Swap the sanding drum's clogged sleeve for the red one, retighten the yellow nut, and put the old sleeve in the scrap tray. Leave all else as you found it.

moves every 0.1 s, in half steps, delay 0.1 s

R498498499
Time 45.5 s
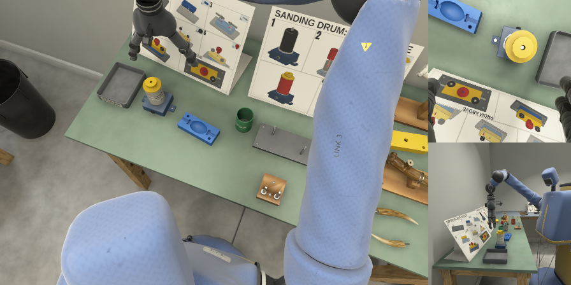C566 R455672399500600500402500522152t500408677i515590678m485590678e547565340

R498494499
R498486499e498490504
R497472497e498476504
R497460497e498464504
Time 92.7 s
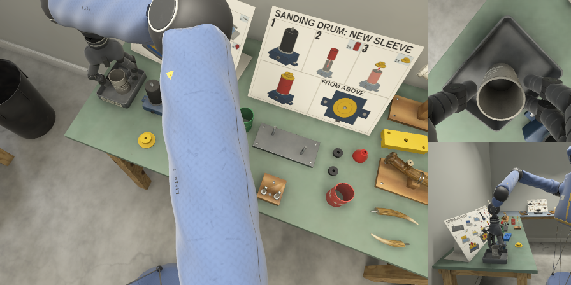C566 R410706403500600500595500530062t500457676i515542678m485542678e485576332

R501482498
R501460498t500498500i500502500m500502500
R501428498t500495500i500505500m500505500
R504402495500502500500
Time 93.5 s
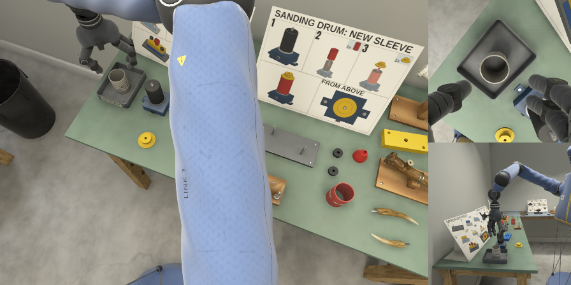C566 R416682400500600501596500528074t500451676i515548678m485548678e493560327

R614474435497504501500
R618488432497506501500
R619496430498506499500
R617498429
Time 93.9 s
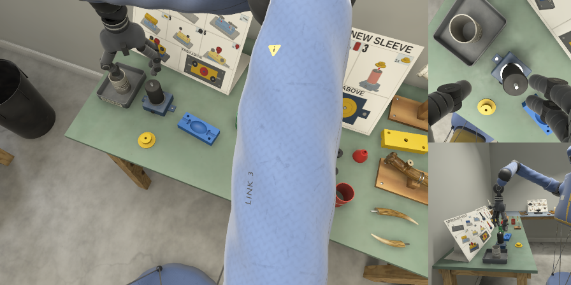C566 R438675387499600501597500525074t500451676i515548678m485548678e520550321

R614500430496504498500
R616500431496506498500e611490457
R617500429e610490450
R616500431498504499500e610492444
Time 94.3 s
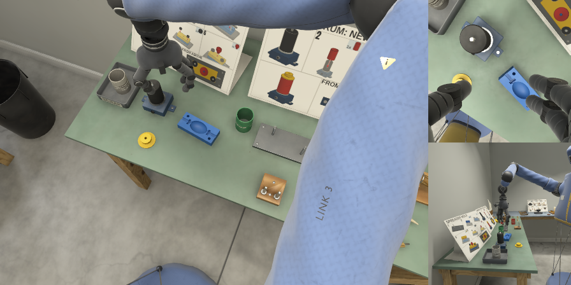C566 R463675372500600501598500522074t500451676i515548678m485548678e545547312

R614500430498506499500e609498441
R616498431498506499500e608498434
R616500431498504499500e605502431
R613500432498504499500e601504425
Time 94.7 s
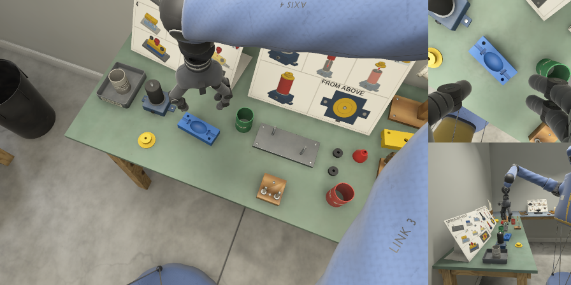C566 R487675358499600501598500518074t500451676i515548678m485548678e569545298

R616498431
R614498430496504498500
R614498430496506498500e593512410
R613498432499506497500e589514404
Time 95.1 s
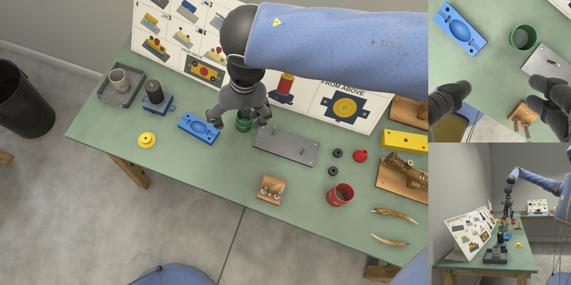C566 R511675343499600501599501516074t500451676i515548678m485548678e590546280

R612498434499504497500e586518400
R612498434499504497500e583526397
R615496433499506497500e579530391
R616498431e575536385
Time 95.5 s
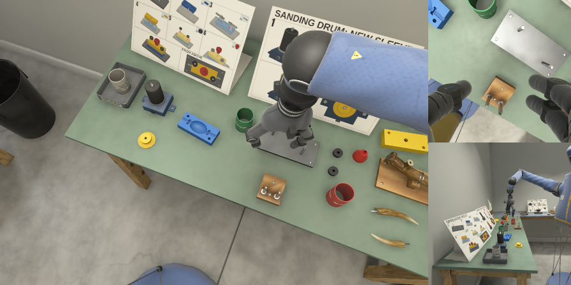C566 R536675329499600501599501512074t500451676i515548678m485548678e609550258

R615498433498504499500e570542382
R613500432498504499500e563550382
R612508434499506497500e558560384
R612518434e555572386
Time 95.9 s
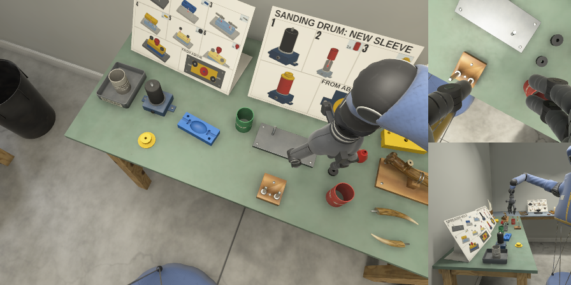C566 R560675315498600501600501509074t500451676i515548678m485548678e624558232

R598536443499504497500e543574408
R579554454497504497500
R551558470497504497500
R524548486
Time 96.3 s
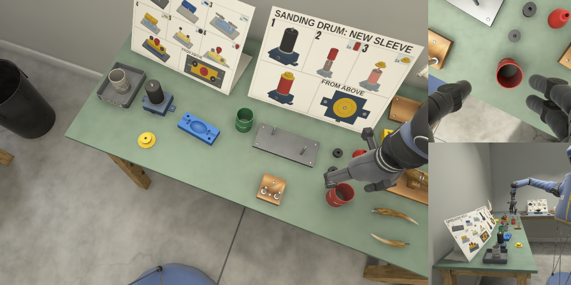C566 R582685301499600500600501506074t500451676i515548678m485548678e634576210

R506528496
hold
R499498497501502498500
hold
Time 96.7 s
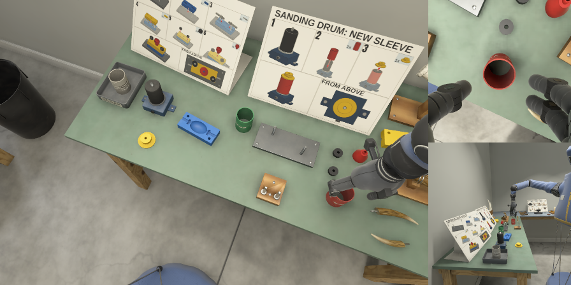C566 R584690301499600499600501505074t500451676i515548678m485548678e635578210

hold
hold
hold
hold
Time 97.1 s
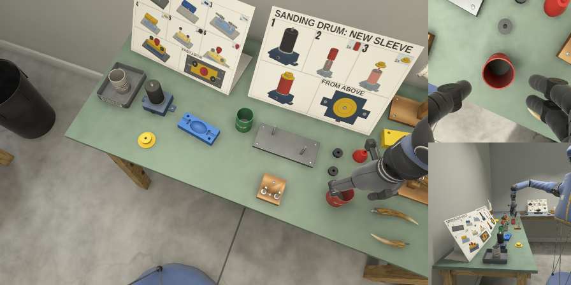C566 R584690300500600500600500504074t500451676i515548678m485548678e635578210

R496496500
hold
R496496500
hold
hold
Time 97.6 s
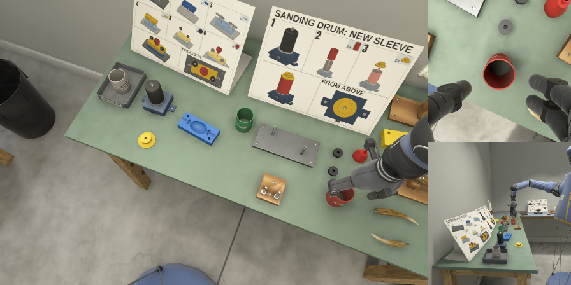C566 R583690301500600500600500504074t500451676i515548678m485548678e635577210

R496512505t500501500i500499500m500499500
R493528510t500505500i500497500m500497500e505526513
R493544510t500503500e504532519
R495554507t500505500i500496500m500496500e507532514
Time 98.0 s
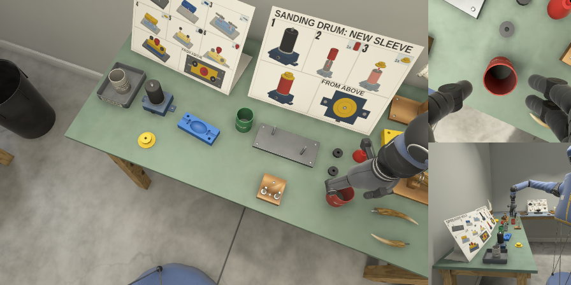C566 R583694302500600499600500504071t500453676i515546678m485546678e635579213

R496552500t500501500i500499500m500499500e508536508
R497546497503500499500t500504500i500496500m500496500e508542501
R497532497t500511500i500488500m500488500e509538495
R498522499t500512500i500488500m500488500
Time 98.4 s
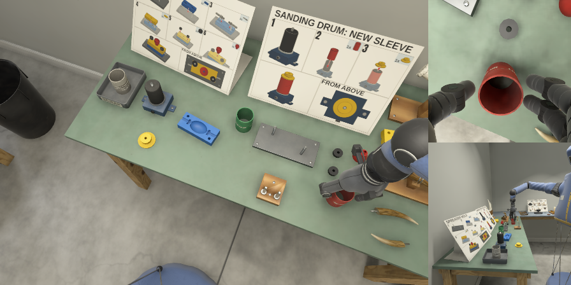C566 R583706303500600500600500504064t500457676i515543678m485543678e636585216

R498510499t500502500i500499500m500499500
Rt500504499i500497499m500497499
R496498498t500509498i500494499m500494499
Rt500515497i500488498m500488498
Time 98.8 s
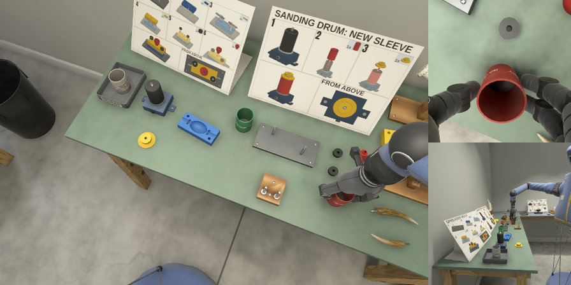C566 R583708303500600500600500504049t500464676i515536678m485536678e636588216

R498494499t500513497i500489498m500489498
R498474499t500513497i500488498m500489498
R496448498500498500500
R490416502e498476486
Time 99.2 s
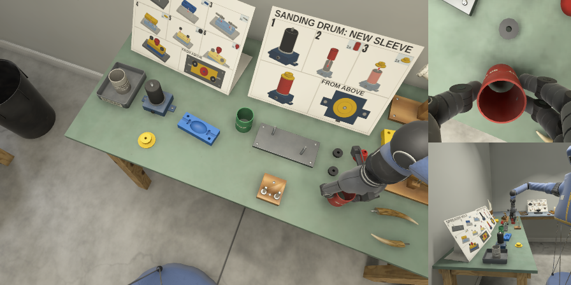C566 R583705303500600500600500504045t500466676i515534678m485534678e636587215

R481394509500496500500e490458498
R460384522498494499500
R437390533498494499500
R413408549498494499500e464424576
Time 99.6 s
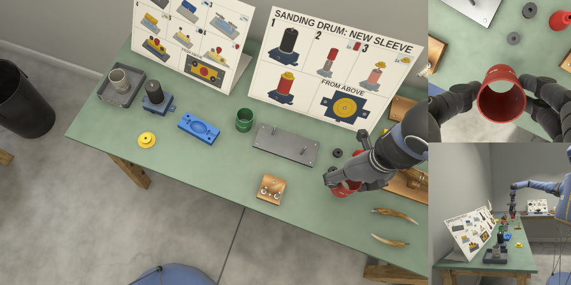C566 R577684306500600501600500508045t500466676i515534678m485534678e634579215

R397430559498494499500e453422597
R386456565e444430611
R380474567499494502500e441446614
R378480568499494502500e436454614
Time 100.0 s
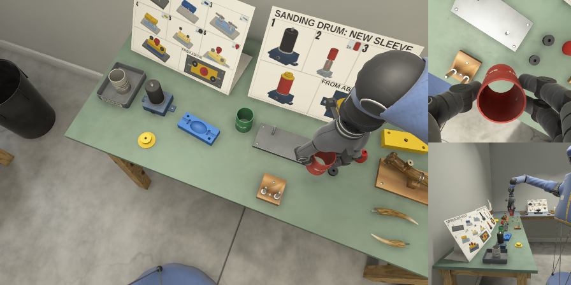C566 R556671319501600500599499511045t500466676i515534678m485534678e625563235

R378484568501494503500e431462612
R379484567501494503500e426470607
R379484567502494501500e423474604
R377486566502494501500e418480601
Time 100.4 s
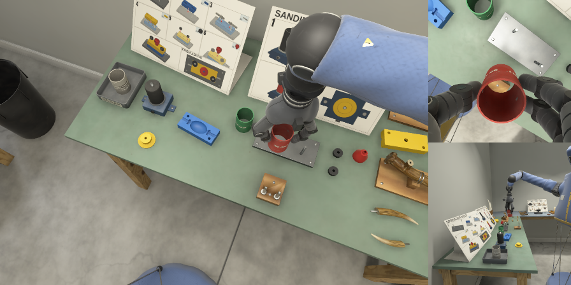C566 R532668334501600500599499516045t500466676i515534678m485534678e609552260

R376486568501494503500e413482597
R380484569501496503500e412486590
R380484569501496503500e409490587
R378484568502494501500e404494582
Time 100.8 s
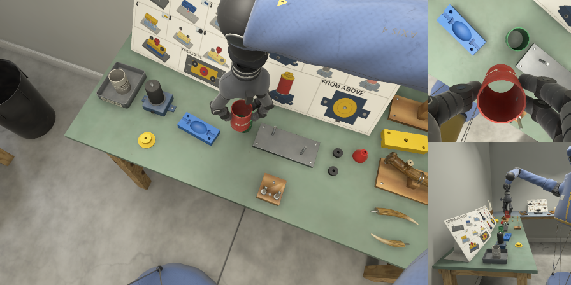C566 R507666349501600499598499519045t500466676i515534678m485534678e590547282

R379486567502494501500e400496578
R379484567502494501500e399496571
R380484567502494501500e396498566
R380486567502494501500e394504562
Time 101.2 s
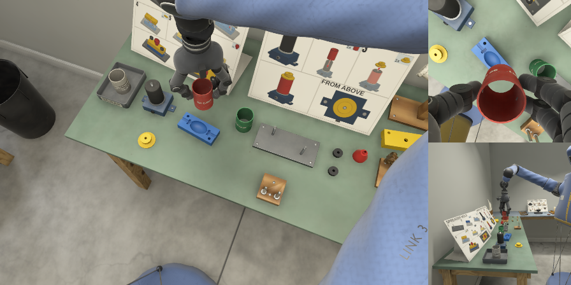C566 R482663364501600499597499523045t500466676i515534678m485534678e567544299

R380488569502494501500e388506560
R381498566502496501500e386512555
R385510563502496501500
R401534555502496501500
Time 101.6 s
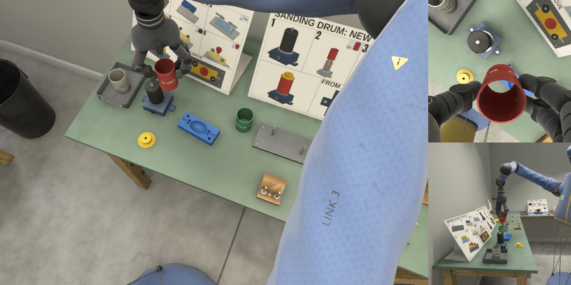C566 R457662378501600499596500527045t500466676i515534678m485534678e542545312

R423552545504496502500
R456556524504496502500
R483546508
R497526501
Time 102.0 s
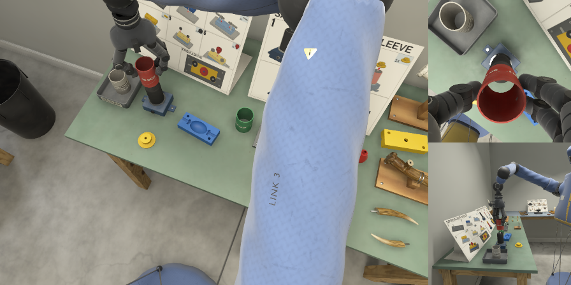C566 R443672387500600499595500530045t500466676i515534678m485534678e526552320

hold
hold
hold
hold
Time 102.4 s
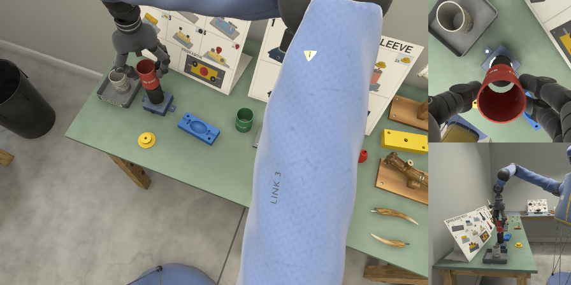C566 R443674387500600500595500530045t500466676i515534678m485534678e526554322

hold
R499498497
hold
R499498497
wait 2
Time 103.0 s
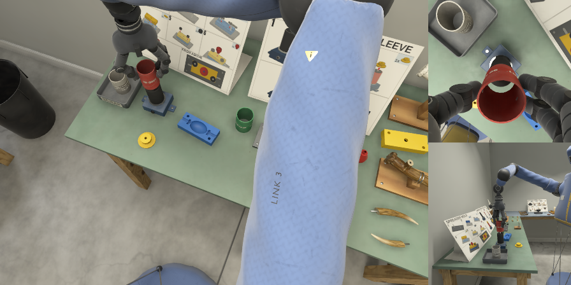C566 R443675387500600500595500530045t500466676i515534678m485534678e526554322

hold
R496506498501500498500
R496514500503500499500
R496516500
R498512499
